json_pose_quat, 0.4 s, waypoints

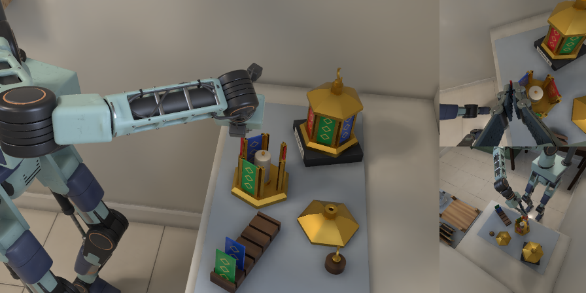R 514 192 210, -15 56 -81, 96 26 0, 3. Base. Camera 836 -681 1073, -28 65 -71, 92 40 0
{"arm": {"position": [0.514, 0.192, 0.210], "rotation": [0.244, -0.578, -0.757, -0.186], "gripper": 0.003}, "base": [0.000, 0.000, 0.000]}

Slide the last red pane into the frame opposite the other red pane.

{"arm": {"position": [0.514, 0.192, 0.154], "rotation": [0.243, -0.580, -0.755, -0.186], "gripper": 0.000}}
